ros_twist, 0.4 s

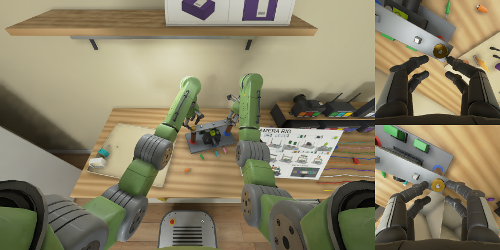R 603 -277 1017, -1 -1 -100, 65 -76 0, 33, tips 18 -25 147, 18 24 147, -18 23 147, -18 -23 147. L 581 -17 1017, -1 -2 -100, -65 76 -1, 35, tips 18 25 147, 18 -26 147, -18 -26 147, -18 26 147. Base. Head 0 52. Camera 110 -1 1610, 61 0 -79, 0 -100 0

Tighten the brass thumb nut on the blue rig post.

right_twist: {linear: {x: 0.000, y: 0.000, z: 0.000}, angular: {x: 0.00, y: 0.00, z: 0.00}}
right_gripper: {position: 0.035}
right_thumb: {thumb_x: 0.002, thumb_y: 0.005, thumb_z: -0.001}
right_index: {index_x: 0.000, index_y: 0.000, index_z: 0.000}
right_middle: {middle_x: 0.000, middle_y: 0.000, middle_z: 0.000}
right_ring: {ring_x: 0.000, ring_y: 0.000, ring_z: 0.000}
left_twist: {linear: {x: -0.002, y: -0.002, z: 0.001}, angular: {x: 0.00, y: 0.00, z: 0.00}}
left_gripper: {position: 0.035}
left_thumb: {thumb_x: 0.000, thumb_y: 0.000, thumb_z: 0.000}
left_index: {index_x: 0.000, index_y: 0.000, index_z: 0.000}
left_middle: {middle_x: 0.000, middle_y: 0.003, middle_z: 0.001}
left_ring: {ring_x: 0.000, ring_y: -0.003, ring_z: 0.000}
cmd_vel: {linear: {x: 0.000, y: 0.000}, angular: {z: 0.000}}
head: {pan: 0.00, tilt: 0.00}
